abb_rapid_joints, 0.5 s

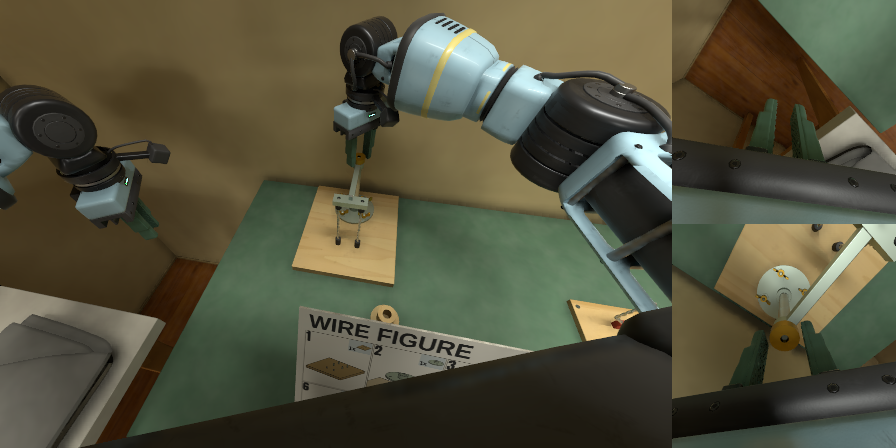R joints 120 17 -85 57 -92 94 11, 650 -144 184, -1 0 -100, -48 87 0, 37. L joints 124 49 -96 97 93 -88 -33, 539 281 161, -1 0 -100, -99 -17 1, 17. Torso joints 370. Base. Head -10 52. Camera 202 -13 532, 61 -11 -79, -17 -98 0
T_ROB_R: MoveAbsJ [120.0,16.8,-85.4,57.1,-92.0,94.2,11.2], vmax, fine, tool0;
T_ROB_R: g_MoveTo 37.2;
T_ROB_L: MoveAbsJ [123.8,49.3,-95.5,96.6,92.8,-87.9,-33.3], vmax, fine, tool0;
T_ROB_L: g_MoveTo 17.0;
Set_torso [369.9];
Set_base [0.0,0.0,0.0];
Set_head [-9.9,52.0];

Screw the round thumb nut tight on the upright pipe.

T_ROB_R: MoveAbsJ [120.1,16.8,-85.5,57.0,-91.9,94.2,-31.4], vmax, fine, tool0;
Set_base [-0.1,0.0,0.0];
